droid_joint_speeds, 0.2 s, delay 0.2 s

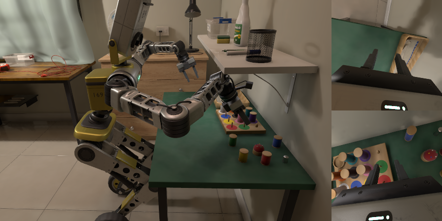R joints 83 46 -74 101 59 -82 55, 569 -208 793, 57 -2 -82, -3 -100 0, 42. L joints 134 76 -118 127 -91 78 -43, 408 294 829, 42 -3 -91, 90 -6 42, 49. Torso joints 174. Base. Camera 246 -1012 1212, -1 91 -42, 100 0 -3

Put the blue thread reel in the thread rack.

[-0.12, 0.17, 0.07, -0.40, 0.10, 0.30, -0.49, 0.62, 0.00, 0.00, 0.00, 0.00, 0.00, 0.00, 0.00, 0.55, 0.000, 0.000, 0.000, 0.00]
